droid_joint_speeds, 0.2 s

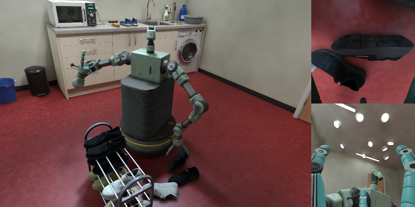R joints 28 70 -43 104 -76 -147 97, 291 -399 885, -41 22 89, 33 94 -8, 142, tips 0 -82 147, 71 41 146, -71 41 147. L joints 31 55 -114 94 29 -44 128, 163 377 158, 0 5 -100, -88 -47 -2, 142, tips 0 107 129, 92 -53 131, -93 -53 131. Torso joints 18. Base. Camera 1420 745 1336, -79 -38 -48, -46 89 6

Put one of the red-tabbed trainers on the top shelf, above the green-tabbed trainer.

[0.00, 0.00, 0.00, 0.00, 0.00, 0.00, 0.00, 0.00, 0.000, 0.000, 0.000, 0.000, 0.000, 0.000, 0.000, 0.000, 0.000, 0.00, 0.00, 0.00, 0.00, 0.00, 0.00, 0.00, 0.00, 0.000, 0.000, 0.000, 0.000, 0.000, 0.000, 0.000, 0.000, 0.000, 0.000, 0.000, 0.000, 0.00]
